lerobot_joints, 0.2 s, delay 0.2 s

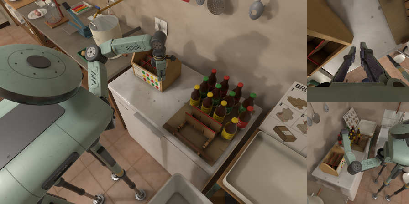R joints -49 110 67 109 63 103 -22, 631 -76 178, 0 0 -100, -71 -70 -1, 13. Torso joints 619. Base. Camera 42 -525 945, 44 40 -81, 58 -81 -8
{"j1.pos": -49.2, "j2.pos": 110.4, "j3.pos": 67.2, "j4.pos": 109.2, "j5.pos": 62.9, "j6.pos": 103.4, "j7.pos": -22.1, "grip.pos": 11, "t1.pos": 618.9, "forward.pos": 0.0, "left.pos": 0.0, "turn_left.pos": 0.0}

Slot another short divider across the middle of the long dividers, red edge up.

{"j1.pos": -35.8, "j2.pos": 111.4, "j3.pos": 68.7, "j4.pos": 110.1, "j5.pos": 62.0, "j6.pos": 100.9, "j7.pos": -19.1, "grip.pos": 11, "t1.pos": 618.9, "forward.pos": 0.0, "left.pos": 0.0, "turn_left.pos": 0.0}
